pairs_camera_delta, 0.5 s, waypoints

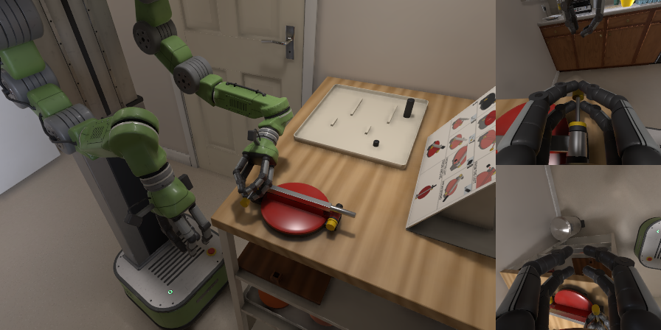R -112 159 677, 33 84 42, -70 -8 71, 14, tips 18 -15 147, 18 15 146, -18 14 147, -18 -15 147. L -2 69 841, -34 87 -36, -86 -12 50, 0, tips 19 6 146, 18 -7 146, -18 -10 147, -18 10 147. Base. Camera 671, -7 -76 -64

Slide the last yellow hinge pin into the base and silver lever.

R: rotation rx=+0.0 ry=+0.0 rz=+0.0 grip=-1 thumb thumb_x=+0 thumb_y=+0 thumb_z=+0 index index_x=+0 index_y=+0 index_z=+0 middle middle_x=+0 middle_y=+0 middle_z=+0 ring ring_x=+0 ring_y=+0 ring_z=+0 | L: position x=+4 y=-4 z=+6 rotation rx=+0.1 ry=+0.0 rz=+0.0 thumb thumb_x=+0 thumb_y=-1 thumb_z=-1 index index_x=+0 index_y=+3 index_z=-1 middle middle_x=+0 middle_y=+6 middle_z=-2 ring ring_x=+0 ring_y=-6 ring_z=-2 | base forward=+0 left=+0 turn_left=+0.0
